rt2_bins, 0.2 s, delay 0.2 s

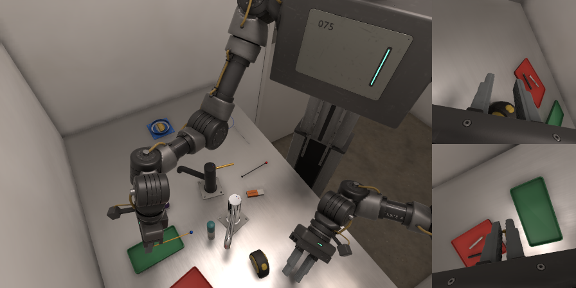R 651 -231 152, 33 2 -94, -53 -82 -21, 8. L 482 124 119, 85 -9 -53, 25 -81 54, 30. Base. Camera 777 83 928, -52 -36 -77, -57 82 0

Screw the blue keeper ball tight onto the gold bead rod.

0 132 117 122 121 137 133 255 128 128 128 128 128 128 185 128 128 128
